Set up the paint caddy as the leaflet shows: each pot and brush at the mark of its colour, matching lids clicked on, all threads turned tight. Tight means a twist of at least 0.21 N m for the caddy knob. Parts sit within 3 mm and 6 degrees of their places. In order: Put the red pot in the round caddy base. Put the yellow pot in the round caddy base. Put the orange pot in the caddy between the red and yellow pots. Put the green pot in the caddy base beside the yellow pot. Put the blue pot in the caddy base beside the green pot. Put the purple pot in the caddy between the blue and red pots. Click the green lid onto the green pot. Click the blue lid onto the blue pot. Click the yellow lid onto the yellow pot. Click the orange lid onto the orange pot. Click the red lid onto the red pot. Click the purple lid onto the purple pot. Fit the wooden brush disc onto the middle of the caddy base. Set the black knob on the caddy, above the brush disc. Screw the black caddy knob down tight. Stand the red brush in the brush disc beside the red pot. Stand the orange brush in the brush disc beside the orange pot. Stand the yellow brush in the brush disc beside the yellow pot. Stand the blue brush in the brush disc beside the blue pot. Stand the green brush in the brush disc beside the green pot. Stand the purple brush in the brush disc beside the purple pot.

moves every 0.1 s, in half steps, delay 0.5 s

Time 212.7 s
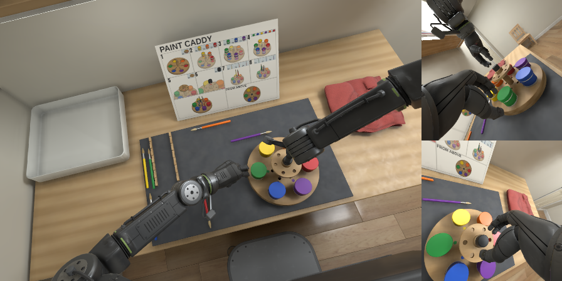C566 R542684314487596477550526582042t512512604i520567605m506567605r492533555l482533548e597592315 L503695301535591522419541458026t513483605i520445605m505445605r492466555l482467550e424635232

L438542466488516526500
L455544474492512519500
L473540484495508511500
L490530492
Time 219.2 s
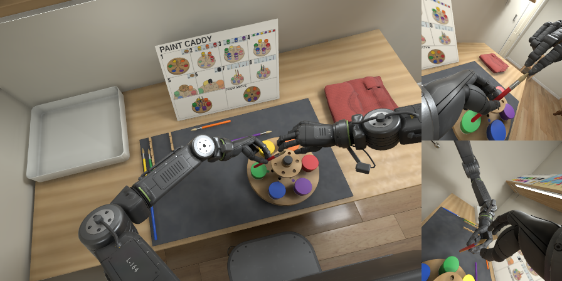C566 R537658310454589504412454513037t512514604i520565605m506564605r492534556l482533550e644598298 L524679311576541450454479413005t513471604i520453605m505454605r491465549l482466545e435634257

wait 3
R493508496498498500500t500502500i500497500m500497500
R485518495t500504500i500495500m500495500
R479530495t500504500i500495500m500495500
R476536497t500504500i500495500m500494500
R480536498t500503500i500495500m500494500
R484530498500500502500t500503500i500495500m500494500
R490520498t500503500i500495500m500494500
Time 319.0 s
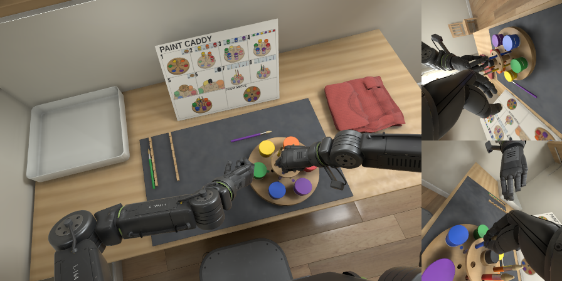C566 R539686305494600504401494514000t512531604i519539604m505546606r491535550l482534545e623607275 L502673306486555582402482496020t513477604i520445605m505444605r492466556l482467550e413644255

Rt499505499m500495498 L485504501498500500500t500498500i500501500m500503500
Rt500502500i500499500m500498499 L469508501495498497500t500496499m500502499
R498496498t500499500i500501500m500501500 L445516506489496495500t501483495i499507498m500508497r500500498l501500499
Ri500502500m500501500 L426522510481494494500t500499500i500501500m501500500r499500500l501501501
Rt500498499i500503500m500502499 L404530516473494492500t501491497i499504499m500505499r500500499l500500499
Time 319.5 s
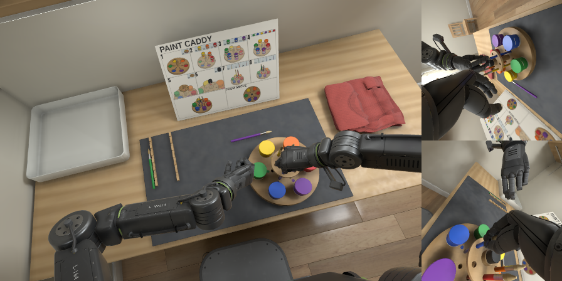C566 R539687305495600504401494514000t512531604i519539604m505546606r491535550l482534545e623607275 L502673306486555582402482496020t513477604i520445605m505444605r492466556l482467550e413644255

R498494498t500498499i501505500m500502499 L389534518467492491500t499507503i501498502m500498502r500500501l500500501
R498482498t500495500i501510501m500506500r500500501l500500501 L383536521461490489500t500499500i500501500m500501500r500499500
R498466498t500494500i500510500m500508500l500499502 L383536519460488487500t499507502i501498501m500497501r500500501
R500442498t500497500i501512501m500506500r500500502l501499503 L387534520458488487500
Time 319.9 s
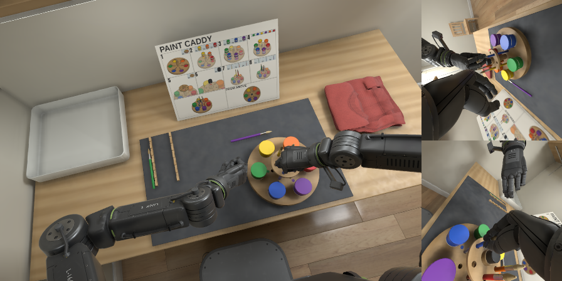C566 R539687305495600504401494514001t513529605i519538604m505547606r491535550l482534545e623607275 L496675307486559579402483495006t513467602i519449604m505450603r492466555l482467549e409642253

R504422501i500509501l501499503 L389534520458488487500
R519418516498506500500r500500502 L390532523458488487500
R537430537495512497500i500502500 L391532521458488487500
R555460555493518494500r500500502l500500501 L390534523458488487500
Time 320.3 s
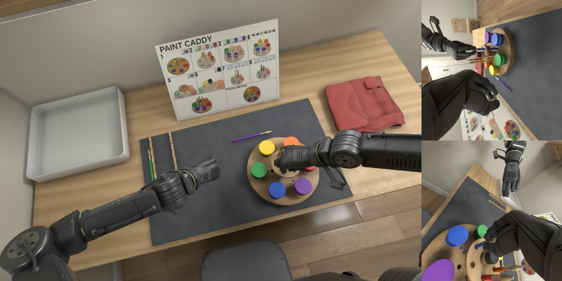C566 R539685305495600504401494514009t512525604i520544604m505551606r491535550l482534546e623607275 L478682310486574565401487494008t513469603i519449605m505449604r492466555l482467550e398634246

R563488565493522492500 L389536522456488486500
R562506563495520493500 L387540522458488487500
R552512552497516495500m500499500r500499501 L389542520460490487500
R539510537 L396546518466492488500e526526530
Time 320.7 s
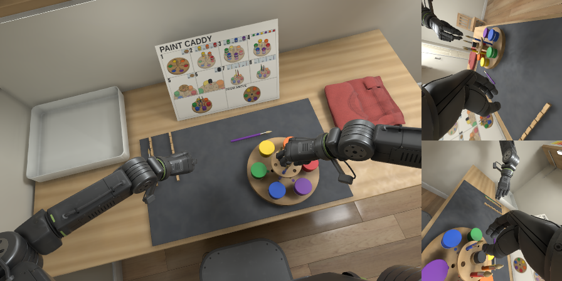C566 R541673306495600504401494515019t512523604i520555606m505556606r492535553l482533549e626604271 L459689313489589544401493490014t512474604i520447605m505447605r492466556l482467550e392623243

R527506525500506498500 L409546515472492490500
R515502514r500500501 L430546511477494493500
L449546507484496497500
L471540502490498500500
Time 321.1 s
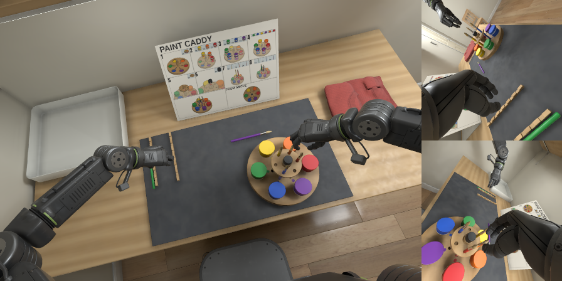C566 R551670317499600501404499527019t512523604i520555605m505556606r492535554l482533550e628603267 L439696316494598519401497484014t512474604i520447605m505447605r492466556l482467550e392622243

L486532499496498501500
hold
L500506498
hold
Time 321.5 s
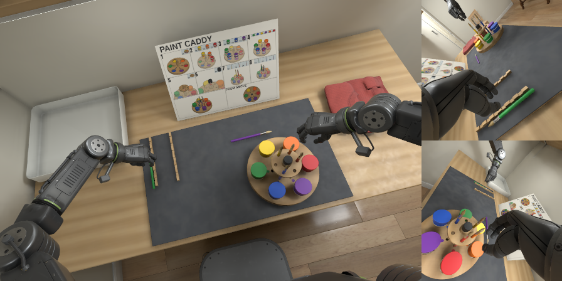C566 R555672322500600500405500530019t512523604i520555605m505555606r492534555l482533550e628604267 L424704318500600502402500480014t512474604i520447605m505447605r492466556l482467550e396627248

hold
hold
hold
hold
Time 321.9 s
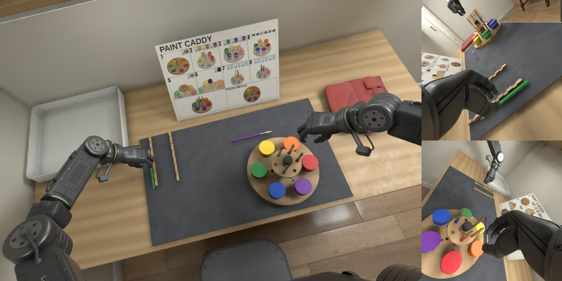C566 R555672322500600500405500530019t512523604i520555605m505555606r492534555l482533550e628604267 L422709319500600499402500479014t512474604i520447605m505447605r492466556l482467550e400631251

hold
hold
L500498498
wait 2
L501508496
L501518496502498500500
L501524496
L501526496
L501524496
L501524496
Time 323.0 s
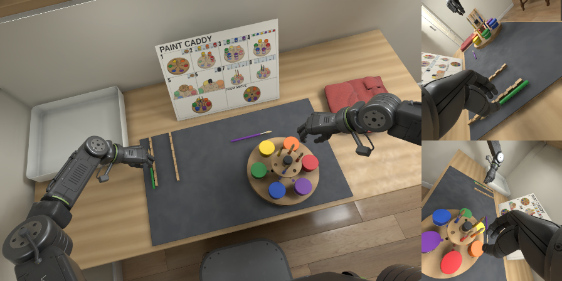C566 R555672322500600500405500530019t512523604i520555605m505555606r492534555l482533550e628604267 L422709319500600500402500479014t512474604i520447605m505447605r492466556l482467550e400631251

L500520498
L500518498
L497512497
L491506496
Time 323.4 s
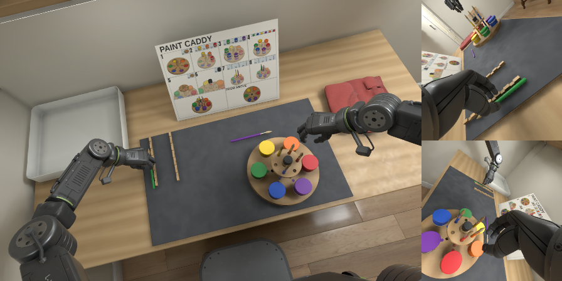C566 R555672322500600500405500530019t512523604i520555605m505555606r492534555l482533550e628604267 L422713318500600500402500478014t512474604i520447605m505447605r492466556l482467550e402633252

L487504495m500499501
L485502495
L485502495
L483502494m500498501
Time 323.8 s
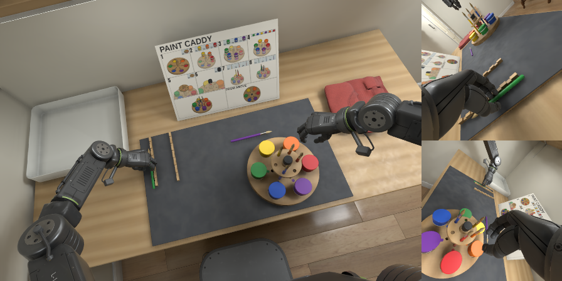C566 R555672322500600500405500530019t512523604i520555605m505555606r492534555l482533550e628604267 L422717319500600500402500478013t512474604i520448605m505448605r492466556l482467550e404636253

L483502494i499502500
L481504494i499503499
L483504494500500500500m500501500
L484500497
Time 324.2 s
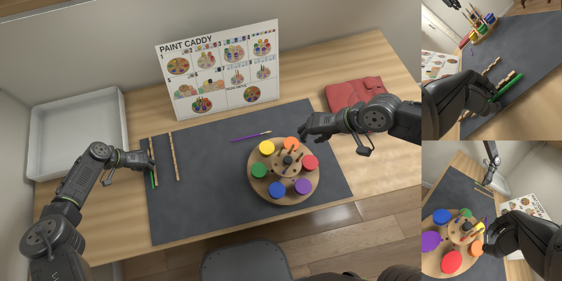C566 R556672322500600500405500530019t512523604i520555605m505555606r492534555l482533550e628604267 L420717318500600500402500478014t512474604i520446606m505449605r492466556l482467550e404636253

L491492496
L497484497m500499500
L504478499
L512474501e488480499
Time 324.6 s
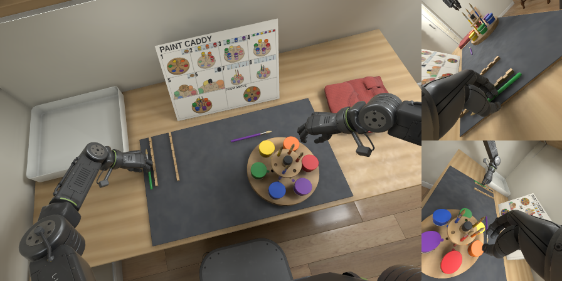C566 R556672322500600500405500530019t512523604i520555605m505555606r492534555l482533550e628604267 L417717317500600500402500478014t512474604i519448605m505447605r492466556l482467550e404636252

Re498496508 L520474502
L522478501
L518486500
L511492498
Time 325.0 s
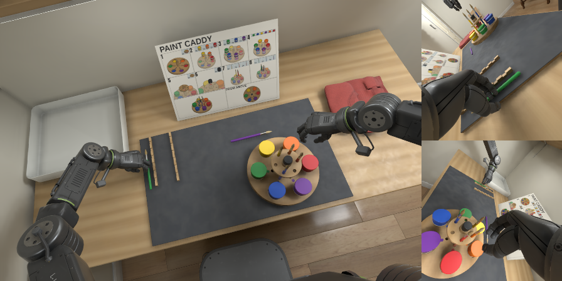C566 R555672322500600500405500530019t512523604i520555605m505555606r492534555l482533550e628604267 L416716317500600500402500478014t512474604i519448605m505448605r492466556l482467550e403636252

hold
hold
hold
L502510500
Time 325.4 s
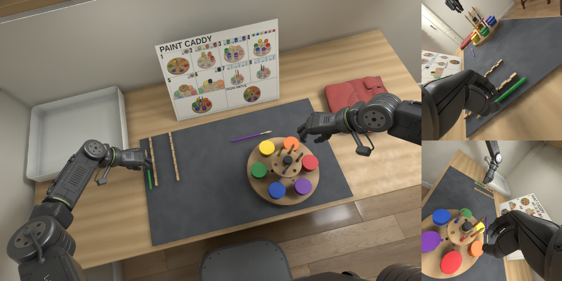C566 R555672322500600500405500530019t512523604i520555605m505555606r492534555l482533550e628603267 L419712318500600500402500478014t512474604i519448605m505447605r492466556l482467550e401633251

L505522503
L506528501
L504526499
L502520498500498500500
L500514498
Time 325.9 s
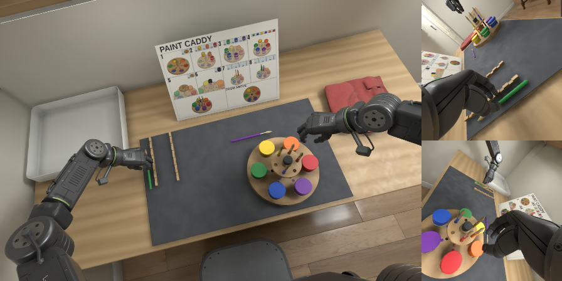C566 R555672322500600500405500530019t512523604i520555605m505555606r492534555l482533550e628603267 L420712318500600500402500478014t512474604i519448605m505447605r492466556l482467550e401632251

L500510498
L500508498
L500508498
hold
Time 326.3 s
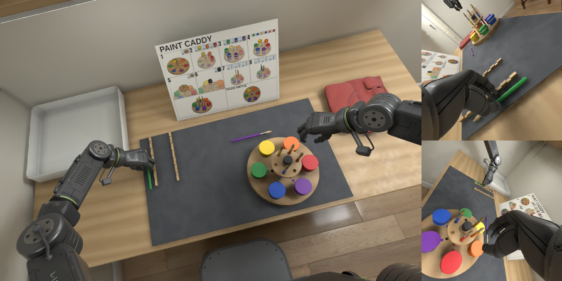C566 R555672322500600500405500530019t512523604i520555605m505555606r492534555l482533550e628603267 L421716318500600500402500478014t512474604i519448605m505447605r492466556l482467550e404635253

hold
Lm500496502
hold
Lm501495502
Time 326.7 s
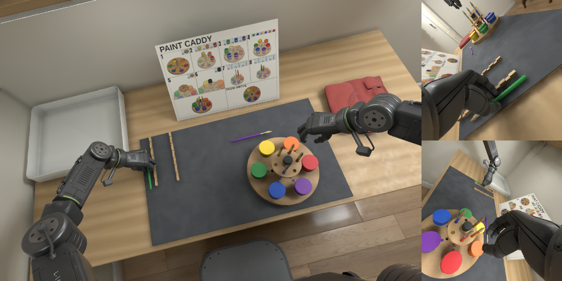C566 R556672322500600500405500530019t512523604i520555605m505555606r492534555l482533550e628603267 L421718319501600500403501477013t512474604i519448605m505449604r492466556l482467550e405636253

L498504498
L495504497m501494503
L493504494
L493504494m500494503
L495504495
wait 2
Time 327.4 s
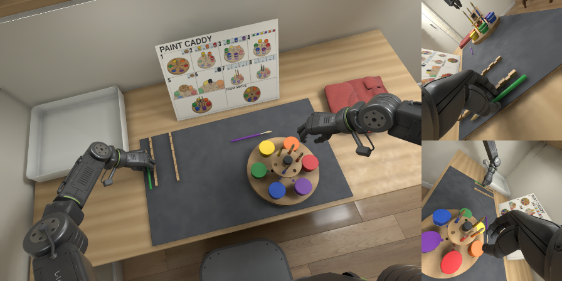C566 R556672322500600500405500530019t512523604i520555605m505555606r492534555l482533550e628603267 L420718319501600500403501477013t512474604i519448605m505449604r492466556l482467550e405637254

hold
L495500497
L489498495m500498500
L485496495
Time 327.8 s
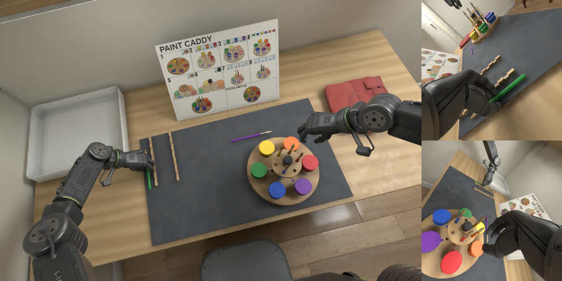C566 R556672322500600500405500530019t512523604i520555605m505555606r492534555l482533550e628603267 L419718318501600500403501477014t512474604i519448605m505446606r492466556l482467550e405637253

L483496494m500501499
L483494494m500503499
L485494495
L489492495
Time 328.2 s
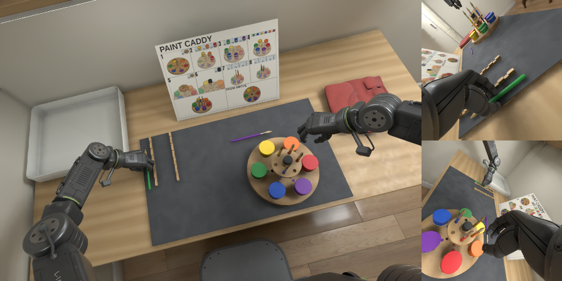C566 R556672322500600500405500530019t512523604i520555605m505555606r492534555l482533550e628603267 L419718318501600500403501477015t512474604i519448605m506444607r492466556l482467550e405637253

L495490497
L504488499
L512490501
L516494502
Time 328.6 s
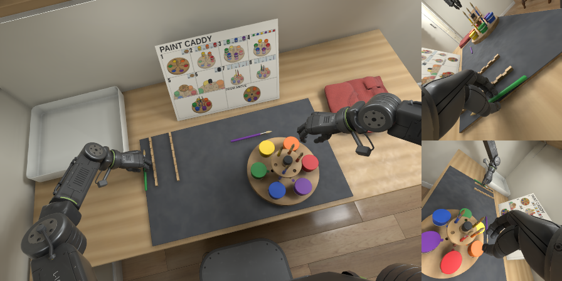C566 R555672322500600500405500530019t512523604i520555605m505555606r492534555l482533550e628603267 L416718318500600500403500477015t512474604i519448605m506446606r492466556l482467550e405637253

L516498502
hold
hold
L503500497
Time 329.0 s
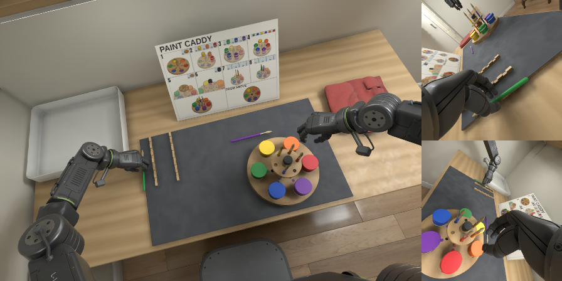C566 R555672322500600500405500530019t512523604i520555605m505555606r492534556l482533550e628603267 L415716318500600500403500477014t512474604i519448605m505447606r492466556l482467550e404636253

hold
hold
hold
hold
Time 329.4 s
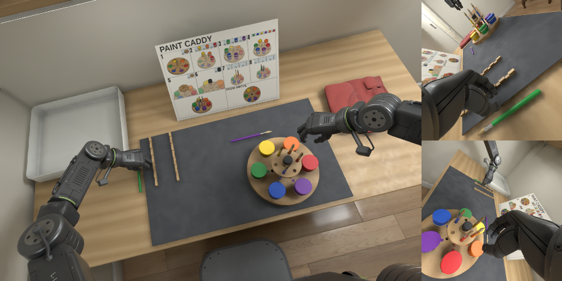C566 R556672322500600500405500530019t512523604i520555605m505555606r492534555l482533550e628603267 L418716318500600500403500477014t512474604i519448605m505447606r492466556l482467550e404636253

hold
hold
hold
hold
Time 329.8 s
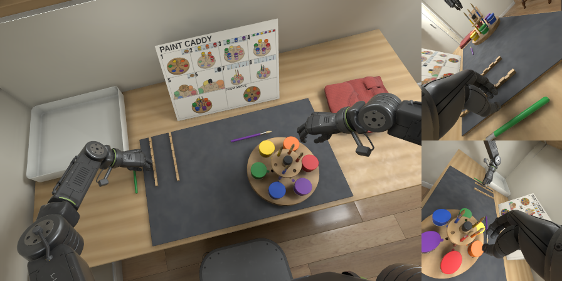C566 R555672322500600500405500530019t512523604i520555605m505555606r492534555l482533550e628603267 L418716318500600500403500477014t512474604i519448605m505447606r492466556l482467550e404636252

L489492493t500503501i500497501m500498500
L478486489
L463480482500502500500t500502500
L452476477
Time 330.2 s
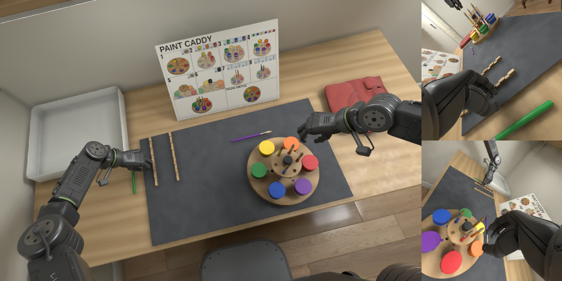C566 R555672322500600500405500530019t512523604i520555605m505555606r492534555l482533550e628603267 L418716318500600500403500477014t512474604i519448605m505447606r492466556l482467550e404636252

L448480476
L455490480502500500500e490490492
L470502485e498496500
L486510491
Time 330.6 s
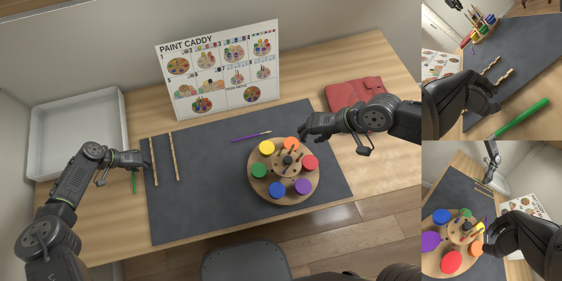C566 R556672322500600500405500530019t512523604i520555605m505555606r492534555l482533550e628603267 L416715317500600500403500477019t512476605i520445606m506445606r492466556l482467550e403635252

L495510495
hold
hold
hold
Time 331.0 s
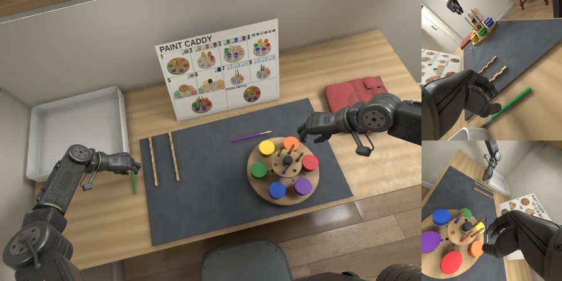C566 R555672322500600500405500530019t512523604i520555605m505555606r492534555l482533550e628603267 L407712314500600500402500478019t512477604i519445606m506445606r492466556l482467550e400633249

L500512498500502500500
L498524498
L498534498500502500500
L501534496
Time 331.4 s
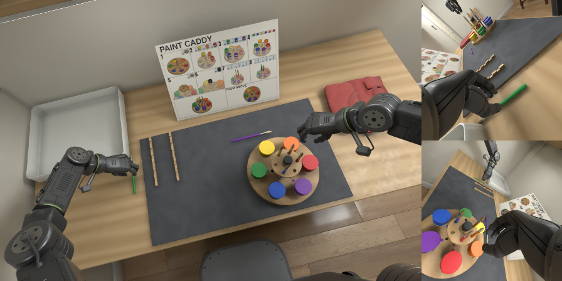C566 R555672322500600500405500530019t512523604i520555605m505555606r492534556l482533550e628603267 L406714313500600501402500478019t512477604i520445606m506445606r492466556l482467550e400634249

L500528498
L501522496
hold
L501506496
hold
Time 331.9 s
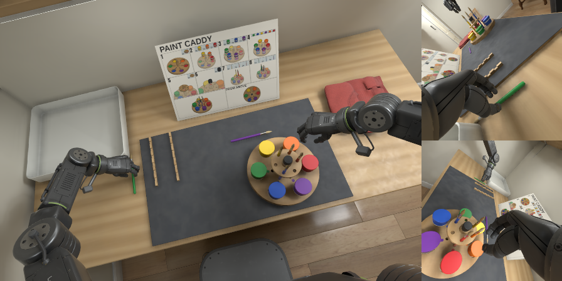C566 R555672322500600500405500530019t512523604i520555605m505555606r492534555l482533550e628603267 L406717313501600501402501479019t512477604i520445606m506445606r492466556l482467550e403636251

Li501499500
Lt501499500
hold
L501502496
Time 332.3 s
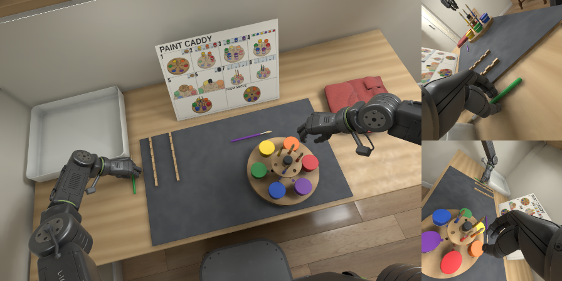C566 R556672322500600500405500530019t512523604i520555605m505555606r492534555l482533550e628603267 L406721313501600501402501479019t512477604i519445606m506445606r492466556l482467550e407639254

L501500496i500499500
hold
hold
hold
Lt501497500i500502500m500503500
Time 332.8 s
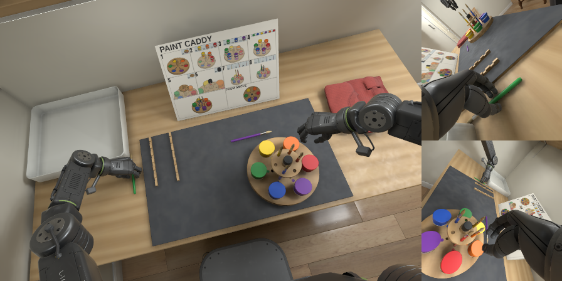C566 R556672322500600500405500530019t512523604i520555605m505555606r492534555l482533550e628603268 L406721313500600501402500479019t512477604i520445605m506445605r492466556l482467550e407639254

Lt500495500i500505500m500505500
L500502498i500505500m500506500
L500502498t500494500i500505500m500506500
Lt500494500i500505500m500506500
Lt500493500i500506500m500506500
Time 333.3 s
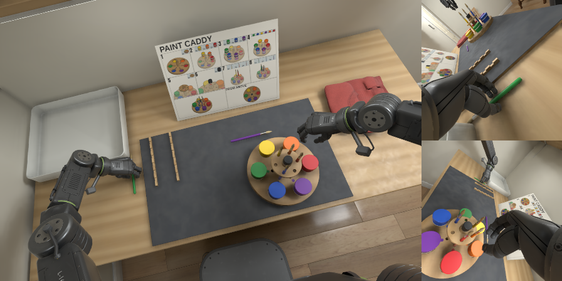C566 R555672322500600500405500530019t512523604i520555605m505555606r492534556l482533550e628603267 L406721313500600501402500479019t512477604i520445605m505445605r492466556l482467550e407639253

Lt500491499i500506500m500505500
Lt500492499m500502499
Lt500490497i499502499m499503498r500500499l500500499
Lt501489496m499504497r500500497l500500498
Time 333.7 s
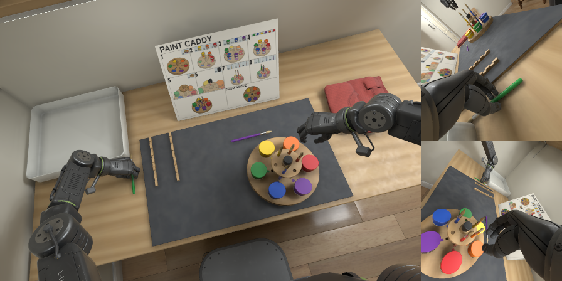C566 R555672322500600500405500530019t512523604i520555605m505555606r492534555l482533550e628603267 L406721313500600501402500479012t512475605i520450605m506451606r492466556l482467550e407639254

hold
Lr500500497l501500498
Ll501500498
hold
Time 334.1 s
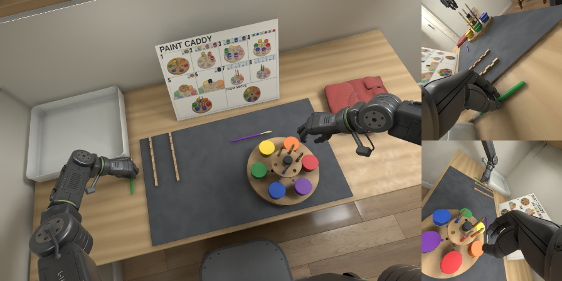C566 R556672322500600500405500530019t512523604i520555605m505555606r492534555l482533550e628603268 L406721313500600501402500479005t513473606i520456606m506455606r492466556l482467550e407639254

Lr500499498l500500498
L503502497
hold
hold
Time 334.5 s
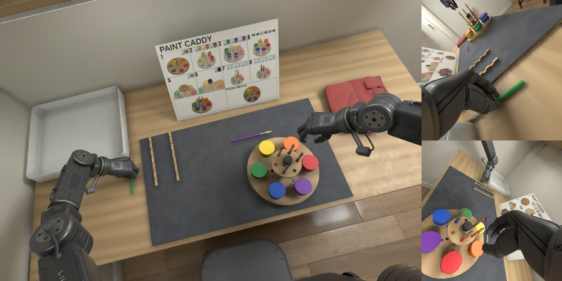C566 R555672322500600500405500530019t512523604i520555605m505555606r492534555l482533550e628603268 L406721313500600501402500479005t513472605i520455605m505455605r492466553l482467548e407639254

hold
Rt500494500i500506500m500506500
Rt500491500i500510500m500510500
hold
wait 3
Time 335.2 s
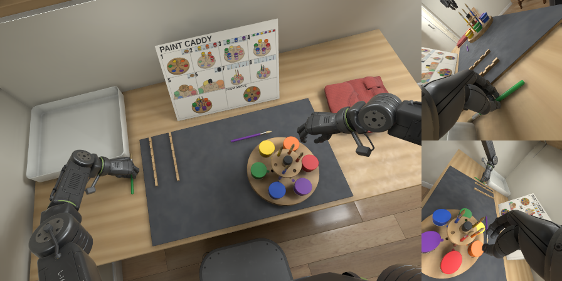C566 R556672322500600500405500530019t512523604i520555605m505555606r492534555l482533550e628603267 L406721313500600501402500479005t512472605i520455605m505455605r492466550l482467545e407639254

R494498499 L503496497t500491498i500502499r500499499l500499499
R488492499498498502500 L503486497
R480486500495498503500 L507472497502502498500
R471482500492498507500 L513456497506504499500
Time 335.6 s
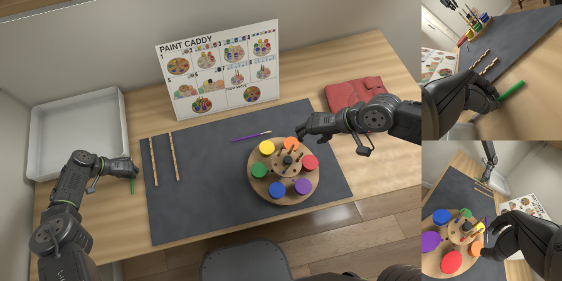C566 R556672322500600500405500530037t512515604i520565605m505565606r492534555l482533550e628603267 L406721313500600501402500479005t512472605i520455605m505455605r492466550l482467545e407639254

R464478498490498508500 L532446493511508498500
R457474499488496510500 L554442489515512495500e449464454
R451470499485494511500 L577440486520516492500e454466457
R446468502482494515500 L598440485525522489500e464472459
R444466504480492516500 L612444484529526488500e473480465
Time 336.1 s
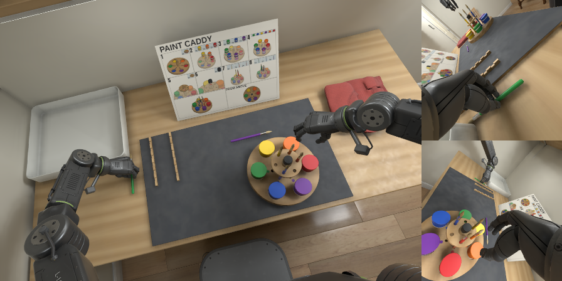C566 R554671322499600499404500530037t512514604i520565605m505565606r492534556l482533550e627603269 L406720313500600501402500479005t512472605i520455605m505455605r492465549l482466545e405638252

R442466504480492518500 L616446483533528489500
R442466503478492518500 L616450485536530487500
R442466502478492518500e464498543 L612452484536530487500e495506487
R442468502478492518500 L610456483536530487500e498506489
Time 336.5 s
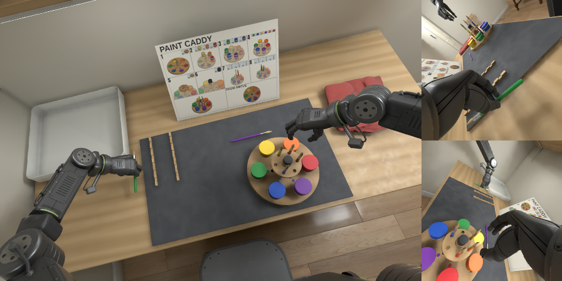C566 R547667322494599492404497528037t512514604i520565605m505565606r492534556l482533550e625602273 L414710313502600509401503486004t512471605i520455605m505455606r492465549l482466545e396632244

R440468501480494518500 L608456485536530487500e501508496
R441470499480494518500 L608456485538530488500e506512501
R441472497480494518500 L607458487538530488500e509516506
R443476498482494516500 L607458487536530487500
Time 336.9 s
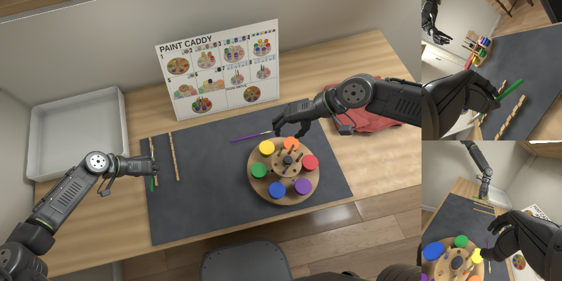C566 R538662322486597481403491524037t512514604i520565605m505565606r492534556l482533550e619602280 L431702311508597524400509500004t512471605i520455605m505455606r492465549l482466545e391628238

R444478496482494515500 L610456485536530487500
R448484495485496511500e466526525 L614454486536530487500
R455494490488496510500e471532520 L616454485535530489500
R466502488492498507500e479532514 L616454487533528489500i499504498
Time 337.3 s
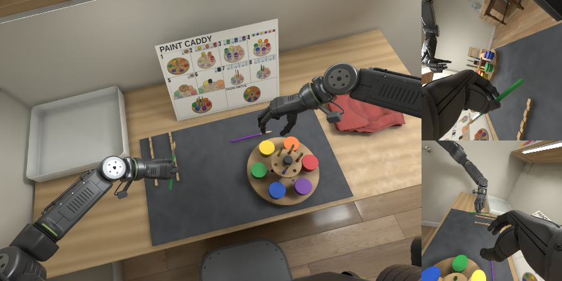C566 R526655323477591466404484522037t512514604i520565605m505565606r492534556l482533550e613602287 L452694309522588543403513522004t512471605i520455605m505455605r492465549l482466545e391629237

R474506488495498505500e486530507 L609456487529524490500
R480508489 L597460489525520491500
R488510489 L582468490520516494500
R492508490 L563476492513510495500
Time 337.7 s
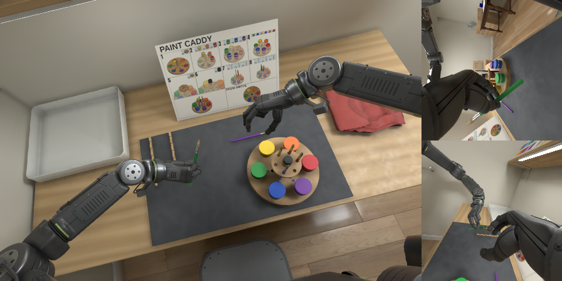C566 R516651322471585455405478520037t512514604i520565605m505565606r492534556l482533550e607604293 L471686308536575555410512542004t512471605i520455605m505455605r492465549l482466545e393632239

L545482492509506498500e517498526
L528486494
hold
R500500498
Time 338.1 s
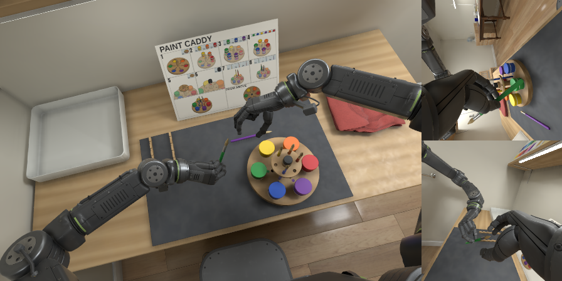C566 R511652320469582452405476520037t512514604i520565605m505565606r492534556l482533550e604609294 L491678306549563561418508557004t512472605i520455605m505455605r492465549l482466545e398635245

hold
Li499502499m500505498
hold
hold
